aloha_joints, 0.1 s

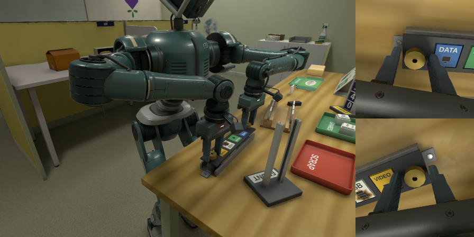R joints 96 35 -101 117 -89 81 74, 377 -104 893, -1 0 -100, 13 -99 0, 42. L joints 86 47 -91 135 85 -89 -85, 306 145 893, 0 0 -100, 13 -99 0, 42. Torso joints 348. Base. Camera 740 -466 1266, -75 49 -45, 55 84 0
[1.493, 0.827, -1.580, 2.354, 1.490, -1.561, -1.487, 0.38, 1.684, 0.618, -1.771, 2.046, -1.545, 1.413, 1.291, 0.38, 0.348, 0.000, 0.000, 0.000]

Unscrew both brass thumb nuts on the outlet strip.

[1.504, 0.831, -1.593, 2.351, 1.498, -1.548, -1.956, 0.38, 1.694, 0.614, -1.784, 2.049, -1.546, 1.406, 1.768, 0.38, 0.349, 0.000, 0.000, 0.000]
